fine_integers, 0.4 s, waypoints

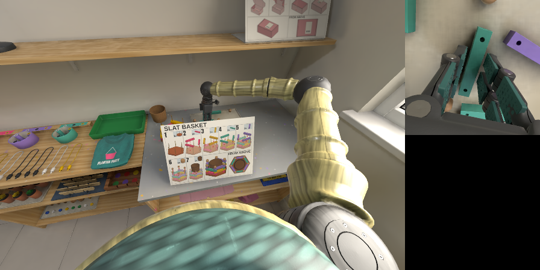R 801 -307 31, -1 0 -100, -98 21 1, 27. Base. Head -20 47. Camera 126 -28 656, 64 -23 -73, -34 -94 0
80140,-30730,3132,19702,-24372,-12,2729,0,0,0,-3496,8199

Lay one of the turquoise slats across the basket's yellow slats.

80073,-30754,2577,19706,-24381,-7,2729,3,0,1,-3489,8197
